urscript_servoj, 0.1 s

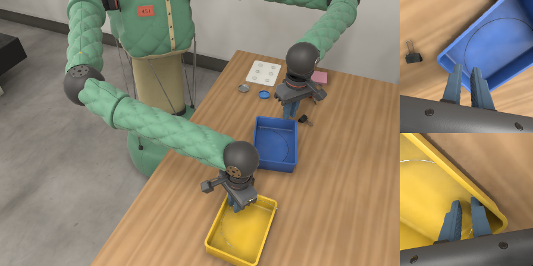R joints 87 9 -90 56 -93 88 -59, 984 46 33, -2 -1 -100, -96 -27 2, 15. L joints 90 55 -86 105 90 -93 59, 771 304 121, 0 0 -100, 15 -99 0, 14. Torso joints 553. Camera 1433 -160 841, -67 17 -72, 27 96 -3
servoj([1.5113, 0.1624, -1.5661, 0.9783, -1.6191, 1.5446, -1.0243]) # right
rq_move(220) # right
servoj([1.5711, 0.9515, -1.5042, 1.8313, 1.5794, -1.6308, 1.0296]) # left
rq_move(223) # left
set_torso([0.553])

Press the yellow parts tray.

servoj([1.5327, 0.1776, -1.5534, 1.0119, -1.6133, 1.5517, -0.9938]) # right
servoj([1.5735, 0.9552, -1.5028, 1.8389, 1.5799, -1.6318, 1.0334]) # left
